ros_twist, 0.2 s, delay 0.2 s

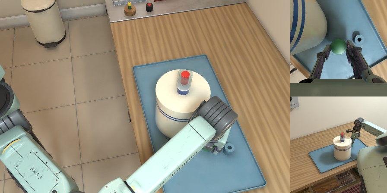R 785 118 59, 6 24 -97, 98 -21 0, 45. Camera 691 -310 853, -13 57 -81, 98 21 -1

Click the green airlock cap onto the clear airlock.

twist: {linear: {x: 0.000, y: 0.001, z: 0.223}, angular: {x: 0.00, y: -0.01, z: -0.42}}
gripper: {position: 0.033}
